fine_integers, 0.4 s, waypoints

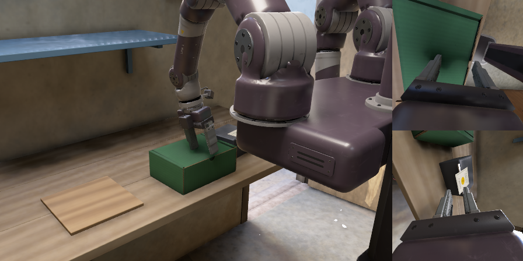R 403 -233 95, 87 15 -47, 47 8 88, 28. L 437 -1 104, -16 -20 -97, -98 -4 17, 74. Base. Camera -309 658 538, 71 -60 -36, -64 -76 0
40284,-23301,9540,14499,17105,10273,2792,43658,-60,10414,20991,-19796,344,7394,0,0,0

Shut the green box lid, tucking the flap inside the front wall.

40358,-23287,9488,14480,17096,10281,2792,43659,-90,9682,20870,-19635,111,6272,-2,1,0
